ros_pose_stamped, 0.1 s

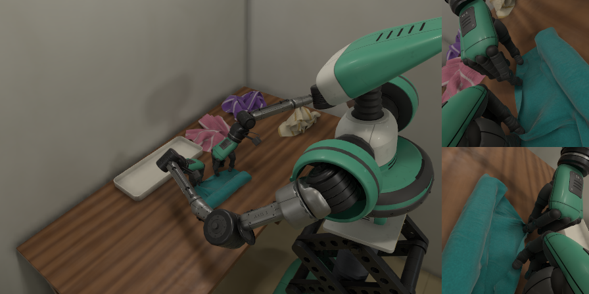R 507 6 797, 1 2 -100, 43 90 2, 23, tips 15 21 124, 15 74 125, 6 44 74, -10 40 66, -21 39 60. L 555 112 794, 2 -4 -100, 4 100 -4, 0, tips 8 -43 123, 17 -49 125, 6 -44 64, -10 -41 57, -22 -41 52. Base. Camera -70 814 1708, 46 -63 -62, -83 -56 -4
right_pose: {position: {x: 0.5066, y: 0.0060, z: 0.7973}, orientation: {x: 0.222, y: 0.975, z: 0.011, w: 0.004}}
right_gripper: {position: 0.0231}
right_thumb: {thumb_x: 0.0152, thumb_y: 0.0205, thumb_z: 0.1243}
right_index: {index_x: 0.0153, index_y: 0.0735, index_z: 0.1251}
right_middle: {middle_x: 0.0063, middle_y: 0.0437, middle_z: 0.0742}
right_ring: {ring_x: -0.0100, ring_y: 0.0400, ring_z: 0.0656}
right_little: {little_x: -0.0215, little_y: 0.0390, little_z: 0.0598}
left_pose: {position: {x: 0.5549, y: 0.1122, z: 0.7943}, orientation: {x: 0.018, y: 1.000, z: -0.020, w: 0.012}}
left_gripper: {position: 0.0000}
left_thumb: {thumb_x: 0.0078, thumb_y: -0.0425, thumb_z: 0.1230}
left_index: {index_x: 0.0174, index_y: -0.0492, index_z: 0.1250}
left_middle: {middle_x: 0.0062, middle_y: -0.0439, middle_z: 0.0639}
left_ring: {ring_x: -0.0096, ring_y: -0.0410, ring_z: 0.0575}
left_little: {little_x: -0.0215, little_y: -0.0410, little_z: 0.0520}
base: {forward: 0.0000, left: 0.0000, turn_left: 0.000}

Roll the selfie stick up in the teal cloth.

right_pose: {position: {x: 0.5077, y: 0.0055, z: 0.7959}, orientation: {x: 0.222, y: 0.975, z: 0.011, w: 0.004}}
right_thumb: {thumb_x: 0.0154, thumb_y: 0.0206, thumb_z: 0.1243}
right_index: {index_x: 0.0153, index_y: 0.0739, index_z: 0.1253}
right_middle: {middle_x: 0.0057, middle_y: 0.0437, middle_z: 0.0740}
right_ring: {ring_x: -0.0101, ring_y: 0.0400, ring_z: 0.0654}
right_little: {little_x: -0.0210, little_y: 0.0398, little_z: 0.0595}
left_pose: {position: {x: 0.5550, y: 0.1124, z: 0.7940}, orientation: {x: 0.018, y: 1.000, z: -0.020, w: 0.012}}
left_thumb: {thumb_x: 0.0186, thumb_y: -0.0695, thumb_z: 0.1102}
left_index: {index_x: 0.0222, index_y: -0.0233, index_z: 0.1108}
left_middle: {middle_x: 0.0062, middle_y: -0.0449, middle_z: 0.0627}
left_ring: {ring_x: -0.0096, ring_y: -0.0413, ring_z: 0.0568}
left_little: {little_x: -0.0213, little_y: -0.0413, little_z: 0.0512}
base: {forward: -0.0002, left: 0.0000, turn_left: 0.000}
